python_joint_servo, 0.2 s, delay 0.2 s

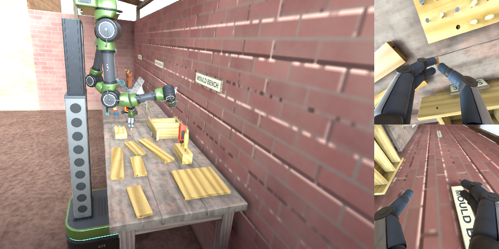R joints 16 -5 111 49 -92 -71, 511 -113 400, 44 90 1, 0 -1 100, 94, tips 0 -56 146, 12 55 147, -12 55 147. L joints -43 -25 102 -37 -92 -67, 258 149 97, 0 0 -100, 39 92 0, 2, tips 0 10 146, 12 -9 147, -12 -8 146. Torso joints 806. Base. Camera 13 -1671 745, 35 88 -31, 94 -34 8
right.servo_j([0.276, -0.088, 1.938, 0.862, -1.613, -1.242])
right.gripper.move(0.094)
right.move_thumb(0.000, -0.056, 0.146)
right.move_index(0.012, 0.055, 0.147)
right.move_middle(-0.012, 0.055, 0.147)
left.servo_j([-0.747, -0.434, 1.783, -0.653, -1.612, -1.162])
left.gripper.move(0.002)
left.move_thumb(0.000, 0.010, 0.146)
left.move_index(0.012, -0.009, 0.147)
left.move_middle(-0.012, -0.008, 0.146)
torso.move(0.806)
base.move(0.000, 0.000, 0.000)

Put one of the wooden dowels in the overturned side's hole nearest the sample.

right.servo_j([0.276, -0.088, 1.937, 0.862, -1.613, -1.243])
right.gripper.move(0.095)
right.move_thumb(0.000, -0.057, 0.146)
left.servo_j([-0.808, -0.128, 1.528, -0.637, -1.688, -1.145])
left.gripper.move(0.001)
left.move_thumb(0.000, 0.009, 0.145)
left.move_index(0.012, -0.007, 0.146)
left.move_middle(-0.012, -0.009, 0.146)
